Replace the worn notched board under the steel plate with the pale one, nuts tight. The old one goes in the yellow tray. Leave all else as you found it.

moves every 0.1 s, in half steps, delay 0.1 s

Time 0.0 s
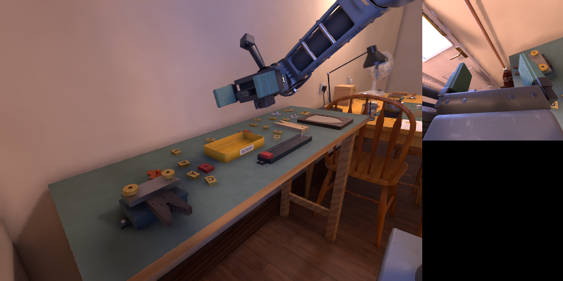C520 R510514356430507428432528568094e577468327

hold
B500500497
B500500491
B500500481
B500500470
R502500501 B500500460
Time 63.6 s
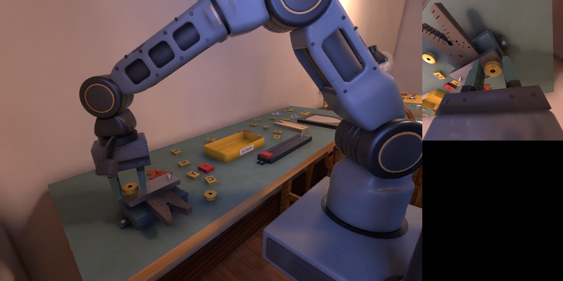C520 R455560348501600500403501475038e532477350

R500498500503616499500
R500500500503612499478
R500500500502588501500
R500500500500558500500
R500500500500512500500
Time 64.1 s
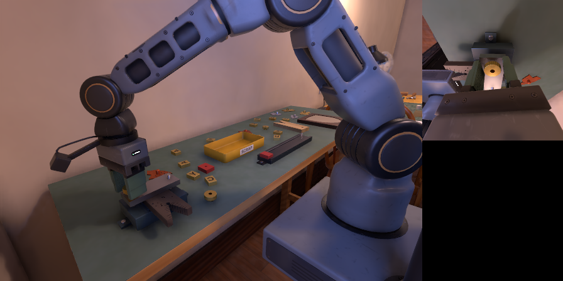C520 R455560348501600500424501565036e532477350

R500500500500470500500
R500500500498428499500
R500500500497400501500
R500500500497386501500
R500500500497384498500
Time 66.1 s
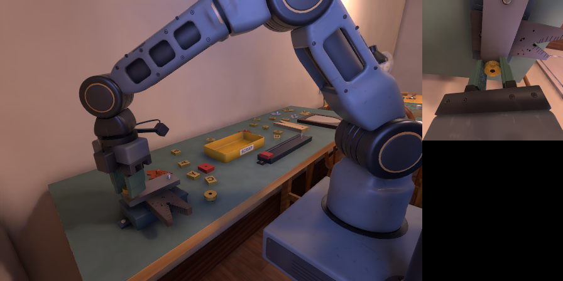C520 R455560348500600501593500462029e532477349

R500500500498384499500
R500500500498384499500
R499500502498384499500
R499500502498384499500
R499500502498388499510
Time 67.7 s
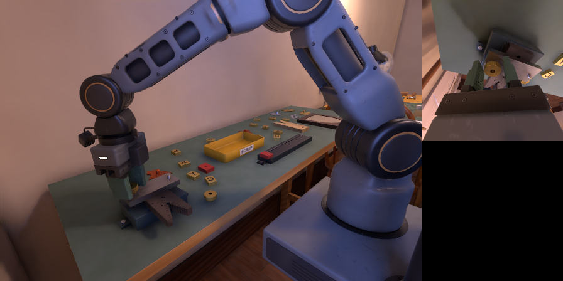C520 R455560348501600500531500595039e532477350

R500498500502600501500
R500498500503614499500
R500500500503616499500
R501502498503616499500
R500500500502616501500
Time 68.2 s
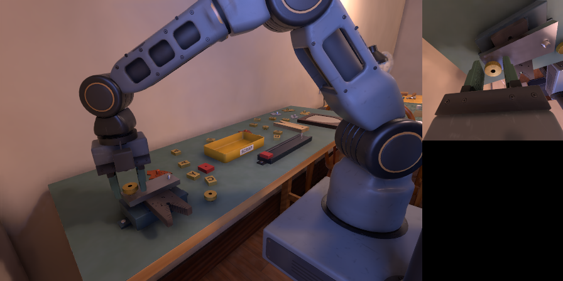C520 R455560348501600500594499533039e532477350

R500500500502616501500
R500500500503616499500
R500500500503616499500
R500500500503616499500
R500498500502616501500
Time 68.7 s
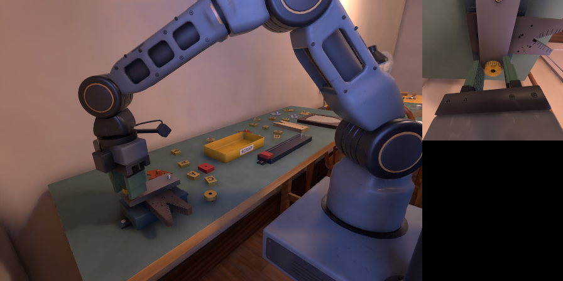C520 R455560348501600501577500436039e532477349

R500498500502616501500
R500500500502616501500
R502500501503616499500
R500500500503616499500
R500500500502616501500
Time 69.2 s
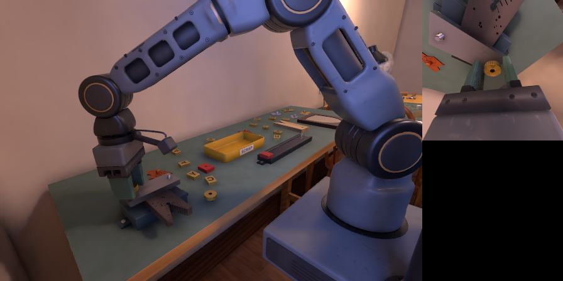C520 R455560348502600501483501401039e532477349

R500500500502616501500
R502500501502616501500
R500500500502616501500
R500500500502616501500
R500498500501614498500
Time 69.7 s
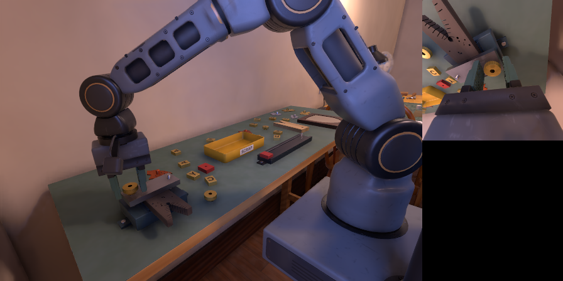C520 R455560348501600500406501465039e532477350

R500500500501616498500
R500500500503616499500
R500500500502612501477
R501500498502590501500
R500500500502558501500
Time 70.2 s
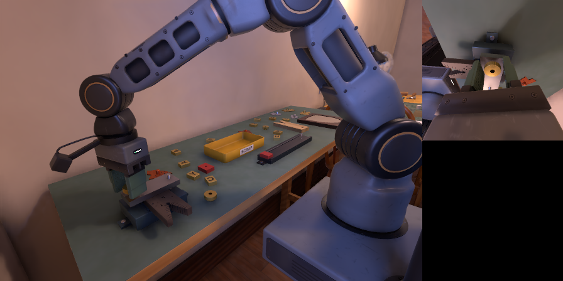C520 R455560347501600499420501561039e532477350

R500500500500512500500
R502500501500470500500
R502500501498428499500
R502500501498400499500
R502500501498386499500
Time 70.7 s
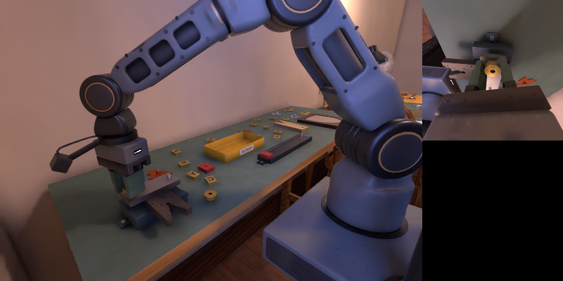C520 R455560347501600499411501545029e532477350

R500500500498382499500
R500500500498384499500
R500500500497384498500
R500500500497384498500
R499500502496384500500
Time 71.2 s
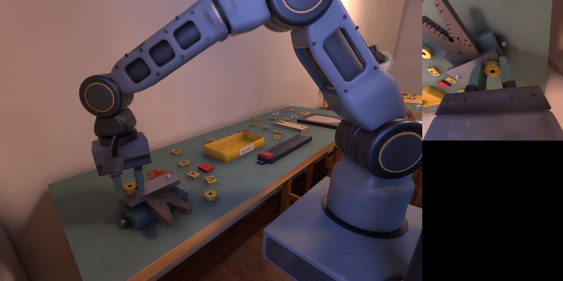C520 R455560347501600500416501446029e532477349

R499500502497382501500
R497500501497384501500
R497500501497384501500
R498500499497384501500
R498500499497382501500
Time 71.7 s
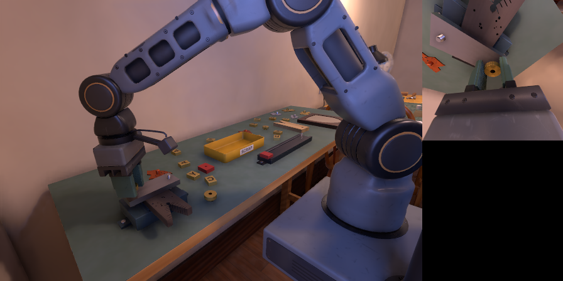C520 R455560348502600501503501400028e532477349

R498500499496384500500
R498498499496384500500
R498500499496384500500
R498500499496384500500
R498498499497384498500
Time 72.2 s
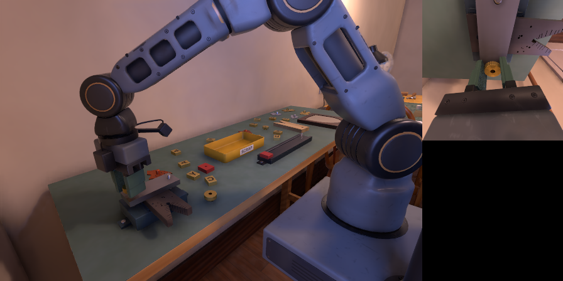C520 R455560348500600501588500453028e532477349

R499498497497384498500
R499498497497384498500
R499496497497384498500
R501496498498384499500
R501496498497384501500
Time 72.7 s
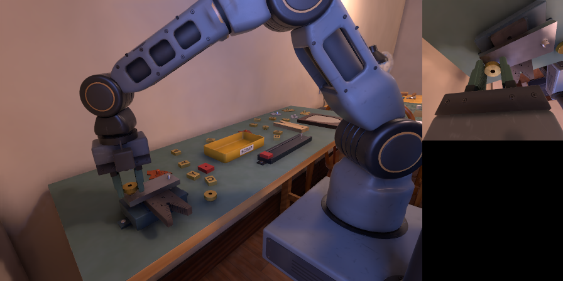C520 R455559348500600500585499552028e532477349

R501496498497388501500
R501498498498410499500
R500498500498438499500
R500498500498468499500
hold
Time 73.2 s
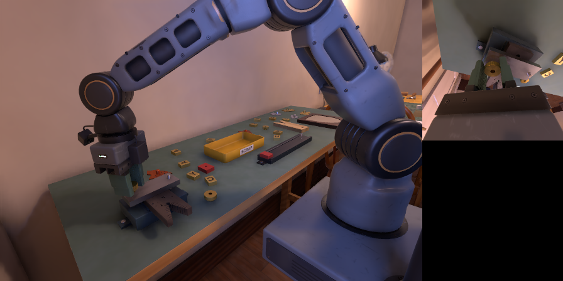C520 R455559348501600500524500597028e532477349

hold
hold
R499486490500506500500
R496476476500514500500
R495478455500534500500
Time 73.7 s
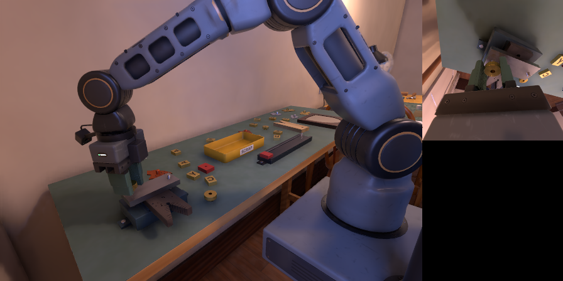C520 R455557346501600500525500597028e533477349

R495492439502554501500
R494504421502572501500
R495514413502584501500
R494536429500584500500
R496556456500578500500
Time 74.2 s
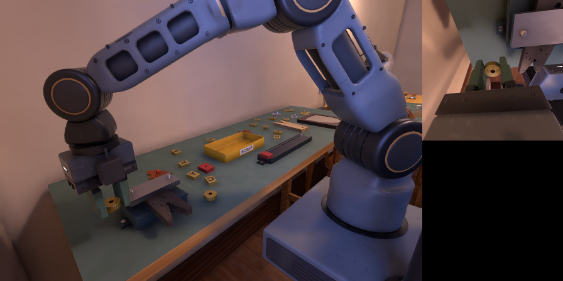C520 R453557328500600500574500568028e531478343

R499564483500566500500
R501558494501554503500
R500548500501534503500
R502540501500518500500
R499530502
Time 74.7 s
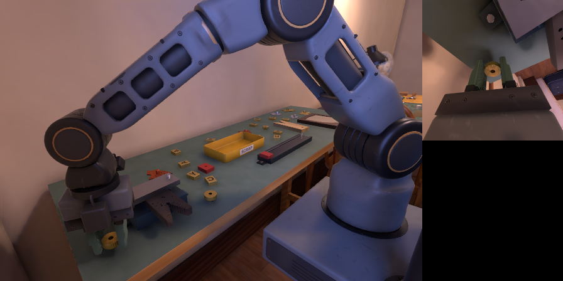C520 R453572324499600500596500527028e526483340

R502522501500502500516
R500510500
hold
R500502500
hold
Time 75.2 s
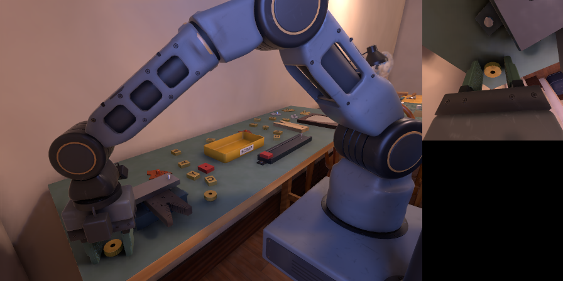C520 R453576324500600500597500525044e524485339

hold
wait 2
R499480502500502500522
R499458502500506500500
R499436502500524500500
R502426504500544500500
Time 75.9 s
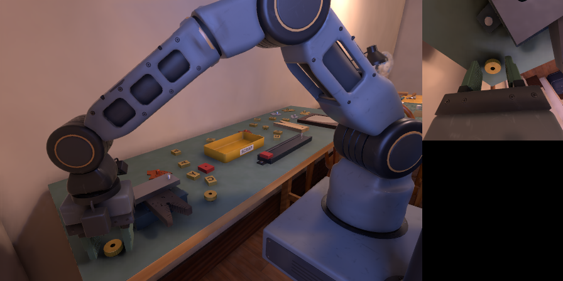C520 R453572324500600500597500524051e526483340

R506428520500558500500
R515440542500564500500
R522464567501570498500
R530484586501574498500
R531496589500572500500
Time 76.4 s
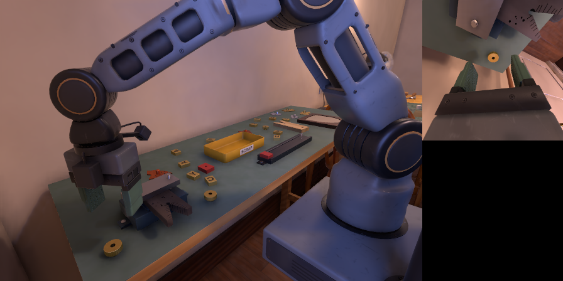C520 R455556332500600500596500473066e533476344

R529500583500566500500
R525504571501554498500
R520508559503540499500
R514524539502520501500
R508538521500508500500
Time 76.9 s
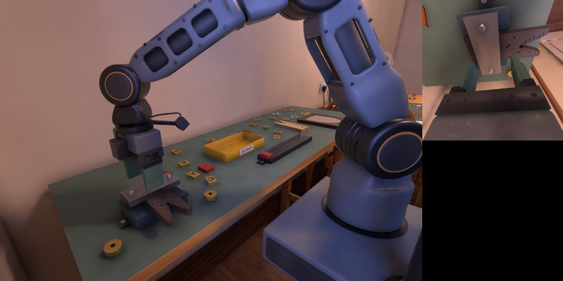C520 R462557352500600500569500428066e539472351

R502540508
R501530503
R500514500
hold
R500500500
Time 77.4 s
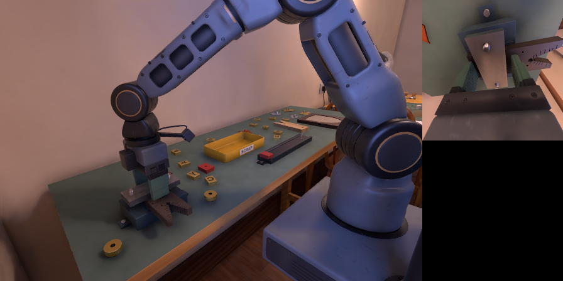C520 R463564355500600500566500425066e537474352

hold
hold
hold
hold
R500500500500500500468
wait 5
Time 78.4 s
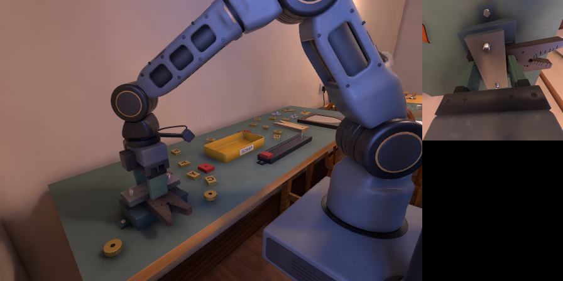C520 R463564355500600500567500425051e537474352

hold
hold
R500492500
R500480500
R498464499
R498456499
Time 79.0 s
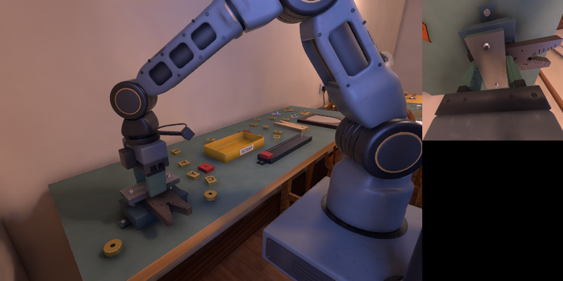C520 R463562355500600500567500425048e537474352

R489452507
R474456517
R451468531
R427486543
R416498550
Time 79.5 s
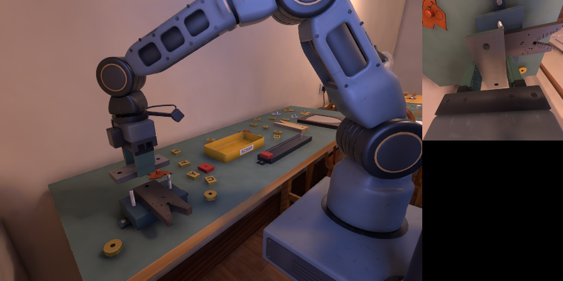C520 R456553359500600500567500425048e537474353

R415508551
R430524542501498503500
R452552529
R475572515
R492576505
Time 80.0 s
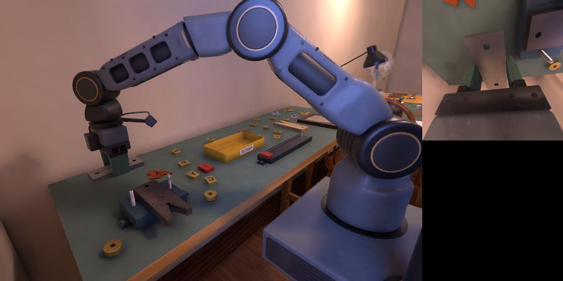C520 R439561370500600500567500426048e520488359

R500566500
R503550499
R503532499
R503520499
R503514499500500500514
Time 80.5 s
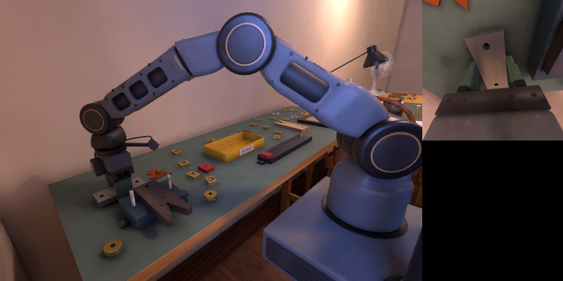C520 R438575370500600500567500426048e516494359

R500506500
hold
hold
hold
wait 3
R502482501
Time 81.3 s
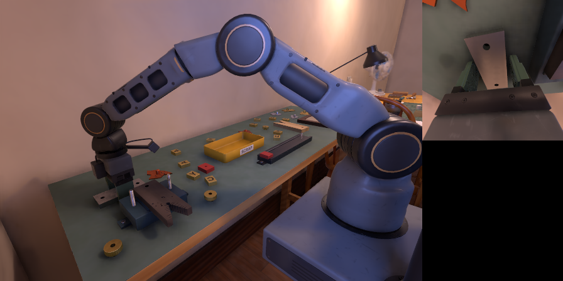C520 R438576370499600500567501426062e516495360

R502458501501498498514
R499432502505482496500
R503420499511466490500
R513420494515450486500
R525428485520442486500
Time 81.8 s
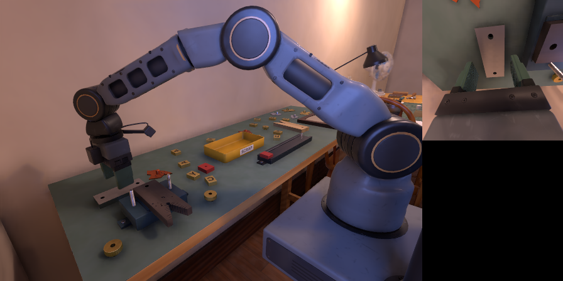C520 R438564370503600504576501435069e518492358

R542450474522438487500
R556472461522438490500
R564488457525438494500
R563494454525438497500
R563496454527438498500
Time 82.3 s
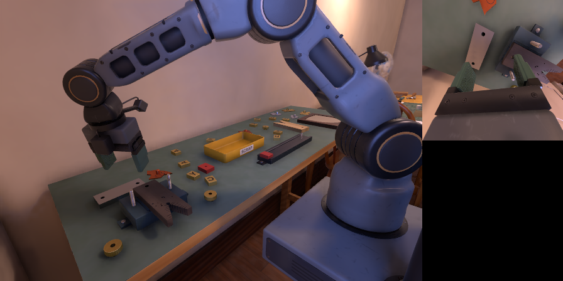C520 R450553363504596526599501483076e528480350

R561498453525440501500
R562496451524438503500
R560496452522440506500
R556498454521444508500
R547504461518450509500
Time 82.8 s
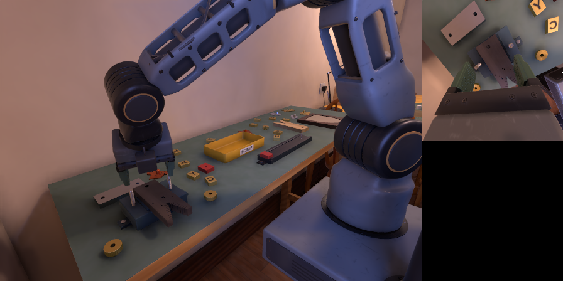C520 R466552351481588544592500538076e547468344

R532522475515458509500
R515538490509468508500
R500550504504482505500
R489550514502492501500
R486542515
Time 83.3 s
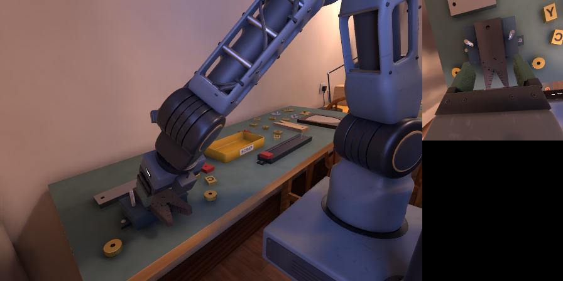C520 R472559345460580545575500567076e555466343

R491528511
R497514505
hold
hold
hold
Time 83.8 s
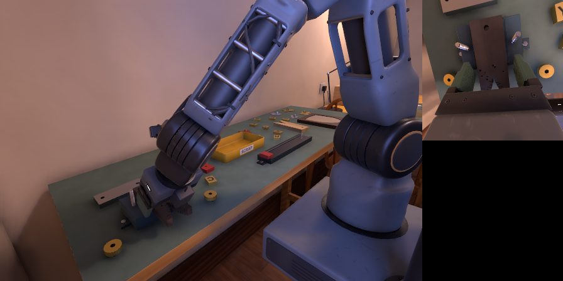C520 R470566348459580545574500567076e549468342

hold
hold
hold
R497500501500500500470
R497500501499500502466
R497500501
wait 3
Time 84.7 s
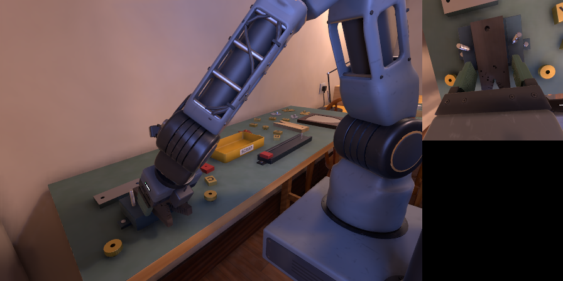C520 R470565348459580544574501567065e549468342

hold
R500498500
R500484500
R500466500
R500442500
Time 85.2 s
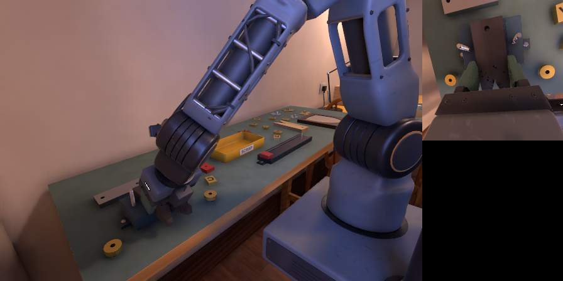C520 R470565348459580544574501567055e550468342

R503430507500502500500
R514436527500508500500
R526454553500516500500
R538476579503534499500
R550492596503548499500
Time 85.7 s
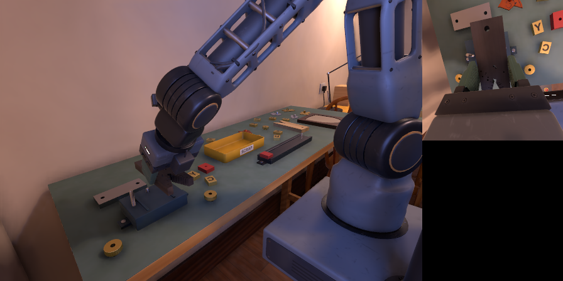C520 R473550353461580546578501563055e560464346

R554500603501556498500
R556500604500560500500
R558500605502562501500
R556500604503562499500
R559500603501562498500
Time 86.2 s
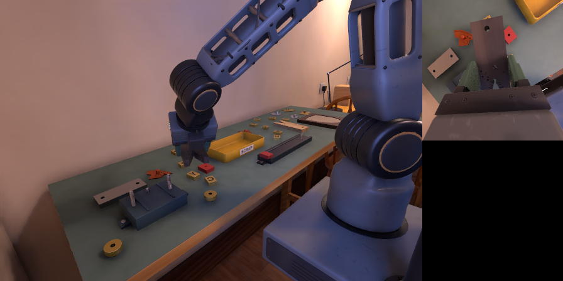C520 R486549379487580559598501520055e563463350

R557500602501560498500
R557500602503560499500
R556500601503560499500
R557500600502562501500
R557500600500562500500
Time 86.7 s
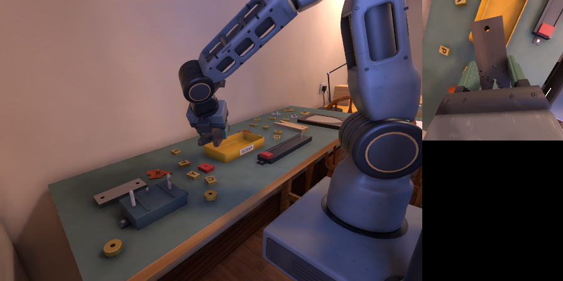C520 R501549405520580557594500467055e559464356

R555502599501558498500
R551506594501552498500
R544524578503536499500
R532540559503520499500
R519544535
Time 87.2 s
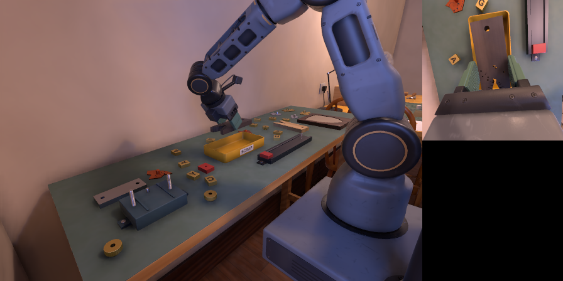C520 R515551429543580541569500428055e553468368

R507536516
R502520504
R500508500500500500500
hold
hold
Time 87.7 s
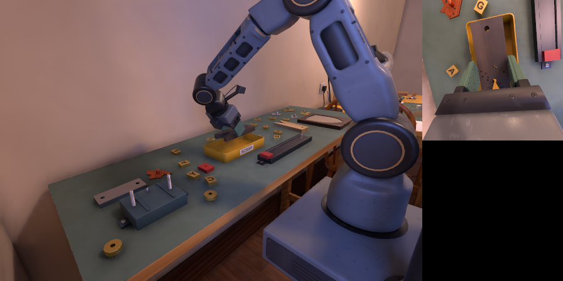C520 R517558434545580541566501425055e550471372

hold
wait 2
R494514494
R490532489
R490546489
R494550494
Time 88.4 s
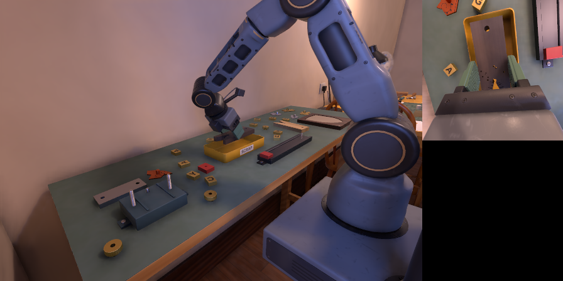C520 R516561433545580541566501425055e548472373

R498542499
R500530500
R501520498
R500516500500500500511
R500510500
